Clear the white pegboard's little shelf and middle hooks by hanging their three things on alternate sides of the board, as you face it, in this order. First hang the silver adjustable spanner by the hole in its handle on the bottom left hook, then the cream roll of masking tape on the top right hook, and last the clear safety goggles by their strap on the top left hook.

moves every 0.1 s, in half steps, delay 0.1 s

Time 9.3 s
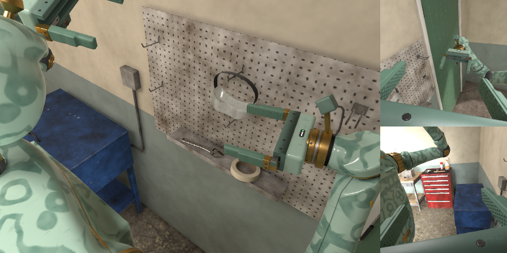C541 R526585350412509547546489588110e550636285 L469540368596521481474533409110e397583422

hold
R499502498 L499502498
R499508498e508502487 L499508498e492506499
R500516500e514508478 L500516500e484512499
R500524500e516516478 L500524500e484520499
R500532500e513524481 L500532500e487530499
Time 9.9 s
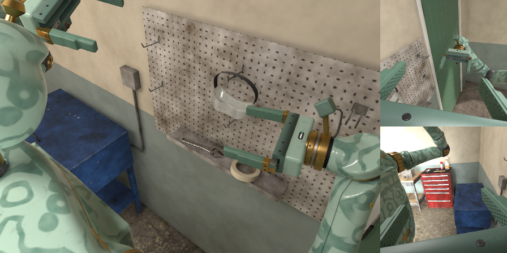C541 R526588350412509547546489588110e553638281 L469542368596521481474533409110e395586422

R500540500e510532480 L500542500e487538499
R500548500e509536479 L499548498e486544501
R499556498e508540477 L499556498e486550501
R499554498e506540481 L499554498e487548499
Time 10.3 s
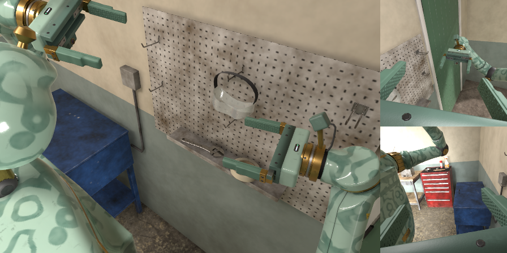C541 R526597350412509547546489588110e555645277 L469552368596521481474533409110e392595422

R499542498e506536491 L499542498e493540500
R500538500e505536494 L500538500e496538501
R500540500e507536493 L498540501e496538501
R500542500e506538491 L500542500e496540501
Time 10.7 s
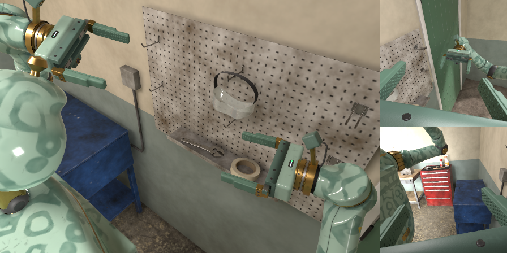C541 R526606350412509547546489588110e555651275 L469560368596521481474533409110e391601422

R500546500e504540492 L499546498e496542501
R499542498e505538494 L499542498e496540501
R500544500e505540494 L500542500e496542501
R500542500e506540495 L500542500e498540501
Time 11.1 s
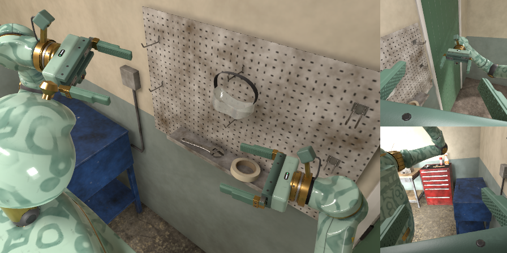C541 R526616350412509547546489588110e557661273 L469570368596521481475533409110e390612423

R502544499e505542494 L500544500e498544501
R500544500e505542494 L500546500e497544502
R500544500e505542496 L500544500e497542502
R499544498e505542496 L499544498e498542501
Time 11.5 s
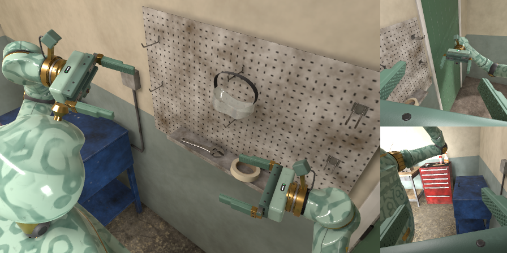C541 R527624350412509547546489588110e558667272 L469579369596521481474533409110e389618423

R499544498e505542494 L499544498e500542503
R499546498e505542494 L500546500e498544504
R500544500e504540495 L500544500e497542502
R500540500e505538496 L500540500e500538503
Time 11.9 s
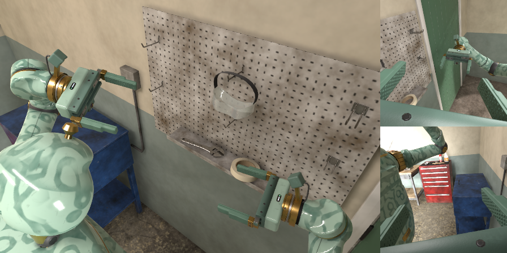C541 R527635350412509547546489588110e559678271 L469589369596521481475533409110e389629423

R500540500e505538496 L499540498e500538503
R500540500e505538496 L500540500e500538503
R500540500e505538496 L500538500e500536503
R499540498e506538495 L499540498e500536503
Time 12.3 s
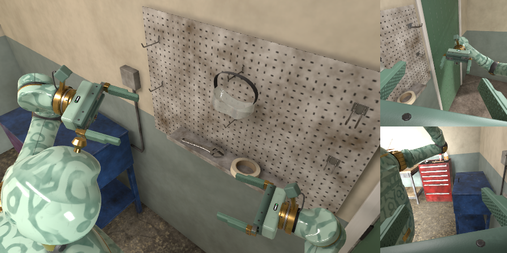C541 R527644350412509547546489588110e560686271 L469598369596521481475533409110e389637424

R499540498e506538495 L499542498e501538504
R499540498e506538495 L499542498e501538504
R500538500e508536497 L500538500e501536504
R500536500e508536497 L499536498e501534504
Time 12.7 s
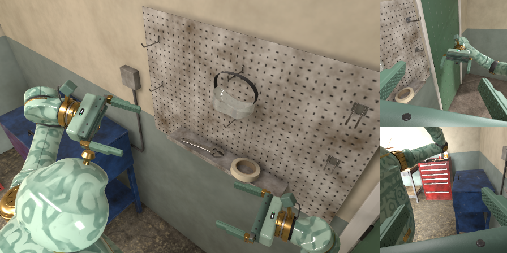C541 R527652350412509547546489588110e561694270 L469607369596521481475533409110e389645425

R499530498e509534499 L499530498e502530503
R499522498e510526500 L499522498e502522503
R499514498e508514497 L499514498
R499506498
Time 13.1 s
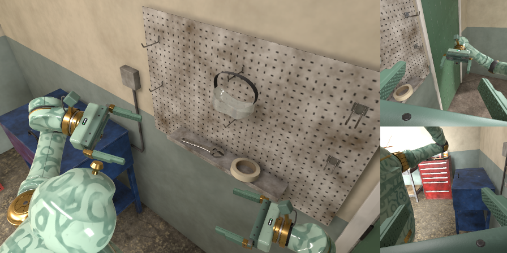C541 R527657350412509547546489588110e563699269 L469612369596521481474533409110e389649426

hold
hold
hold
hold
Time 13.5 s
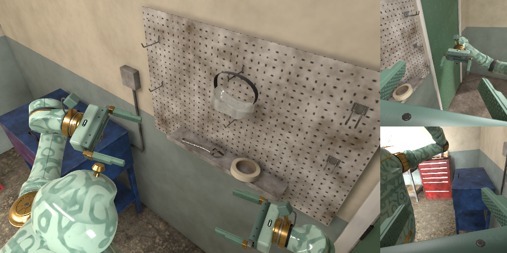C541 R526658349412509547546489588110e563699269 L469613368596521481474533409110e389650426

L503510508492498503494
L508518519482494506485
L515528528474490509500
L519534533468488511490
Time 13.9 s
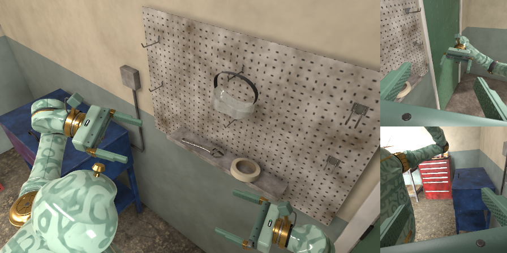C541 R527658349412509547546489588110e563699269 L470615371596522482476525406095e388653426

L520538535464486511500
L521538536464486511490
L521538536465486513500
L521538536465486513491
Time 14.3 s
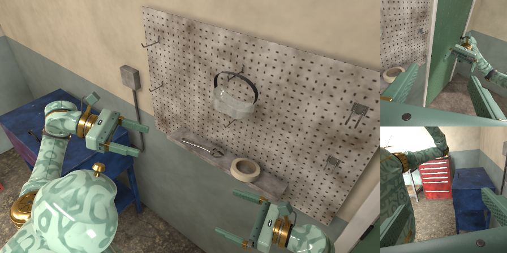C541 R527658349412509547546489588110e563699269 L474622377596525484483502401075e387658426

L521538536465486513500
L520538538464486511492
L520538538465486510500
L520538535467486512493
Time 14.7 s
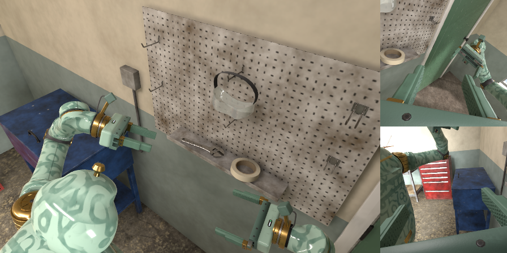C541 R527658349412509547546489588110e563699269 L479631386594530487496472404058e387665426

L519538533465484513500
L519536533465484513494
L517536534467484512500
L517538534465484513495
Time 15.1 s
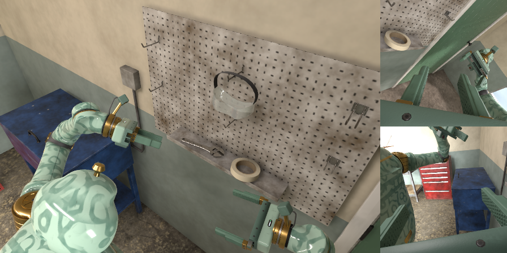C541 R527658349412509547546489588110e563699269 L484638394593535488509449415045e387669426

L517536534465482513500
L518536532467482512497
L518536532467482512500
L516536533467482512500
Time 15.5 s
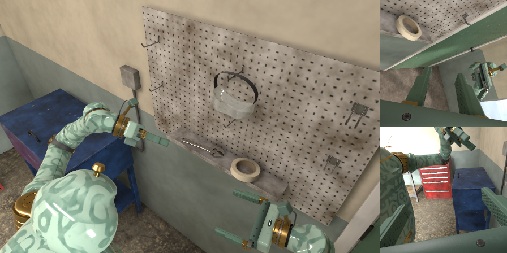C541 R527658350412509547546489588110e563699269 L488646401591541490524431432037e388673426

L515536531468482513500
L515538531468482513500
L515536528468482513500
L514536529468482513497
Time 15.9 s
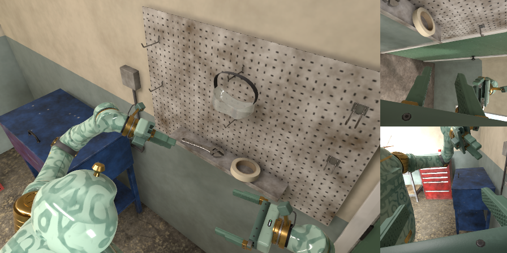C541 R527658350412509547546489588110e563699269 L491654408588547491538420454037e390676425

L514536529468480513500
L514536529468480513500
L513534528471480514500
L511534526471480514500
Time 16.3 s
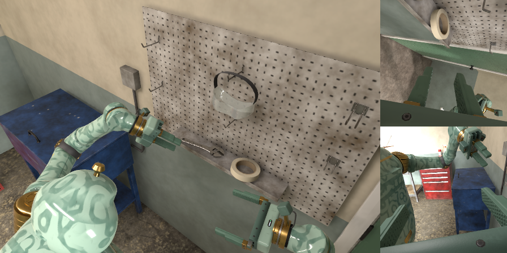C541 R527658350412509547546489588110e563699269 L494661414584553491551416480034e393678425

L511534526469478515500
L511534526469478515500
L510534525471478514500
L509532523471478514500
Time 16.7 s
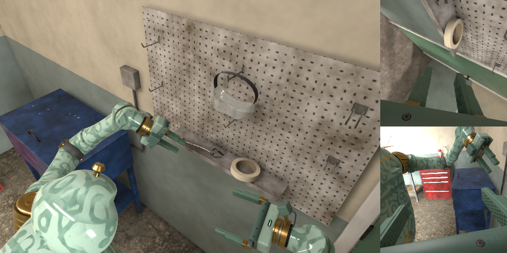C541 R527658350412509547546489588110e563699269 L497668419580560491561421507034e396679425

L508532524472478515500
L508532524472476515500
L506532523472476515500
L507530520472476515500
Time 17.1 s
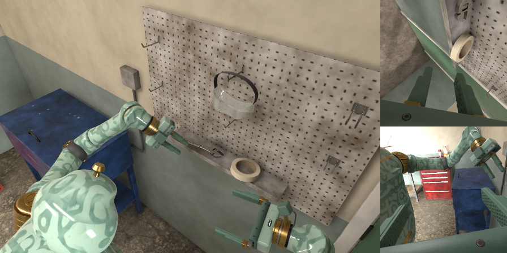C541 R527658350412509547546489588110e563699269 L499675425574566490565432533034e399680425

L507530520473476517500
L505530521473476517500
L504528519473476517500
L503528518474476516500
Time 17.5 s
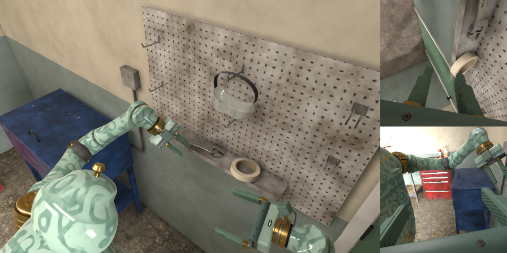C541 R527658350412509547546489588110e563699269 L500682429568573488565449557034e403680425

L503528518476474518500
L503530518476474518500
L504528516474474519500
L503528518473476517500
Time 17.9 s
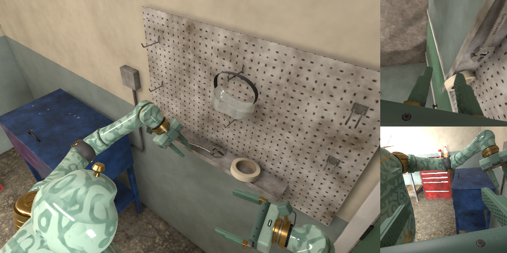C541 R527658350412509547546489588110e563699269 L501687432562578486559467574034e406680425

L503528518474476516500
L503530518476476518500
L507526517479478515500
L510526517484484512500
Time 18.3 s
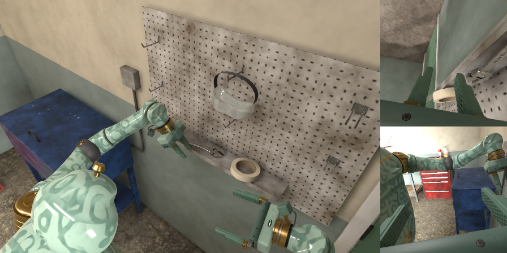C541 R527658350412509547546489588110e563699269 L502694437554582480546492588034e412679425

L511524519492490506500
L512518516
L507510510
hold
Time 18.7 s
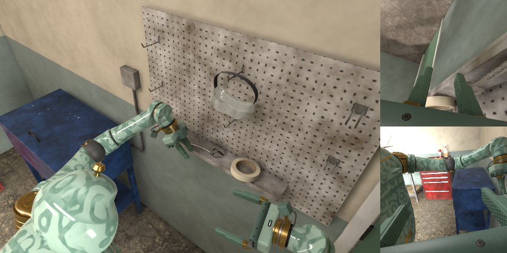C541 R527658350412509547546489588110e563699269 L505698440552583478540499591034e415679424

L498498501500500500500
hold
hold
hold
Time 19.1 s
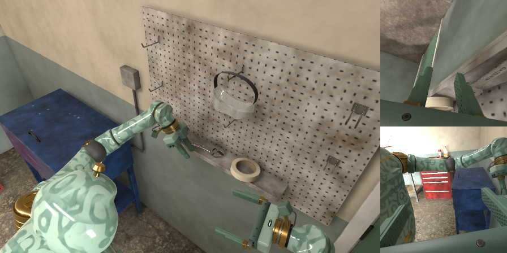C541 R527658350412509547546489588110e563699269 L505698440552583478541499591034e415679424

hold
hold
L499498498
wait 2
L512500513
L525500529
L538502539500498500500
L543502546
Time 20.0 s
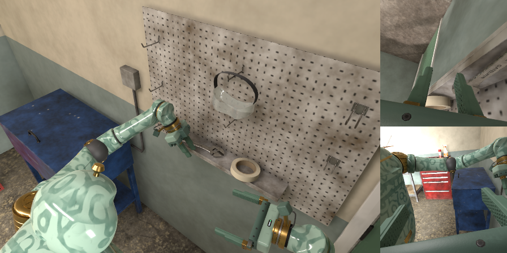C541 R527658350412509547546489588110e563699269 L508698444552583478541499591034e421676423

L543502550501498502500
L541502547
L529504533
L516506518500498500500
